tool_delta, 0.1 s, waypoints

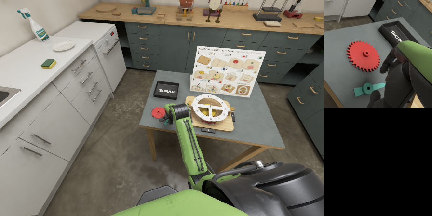R 37 628 413, 0 100 1, -23 -1 97, 23, tips 16 20 107, 17 73 108, 7 44 74, -10 40 66. Base. Camera 669, 0 79 61, 100 0 0

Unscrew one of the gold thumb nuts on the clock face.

R500500466500500501501t499499500i500500500m500500500r500500500 B500500500
